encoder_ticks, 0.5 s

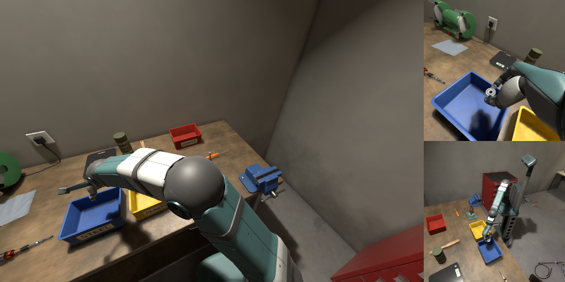R joints -60 31 87 20 40, 372 607 1070, -24 36 -90, 87 48 -4, 9, tips 15 30 124, 15 63 125, 7 45 63. Torso joints 635. Base. Camera 25 165 1597, 77 -8 -64, -10 -99 0
1365,2401,3039,2274,2506,9,15,30,124,15,63,125,7,45,63,635,0,0,2048

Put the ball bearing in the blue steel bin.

1336,2466,2954,2295,2503,0,16,43,121,17,49,121,7,45,63,635,0,0,2048
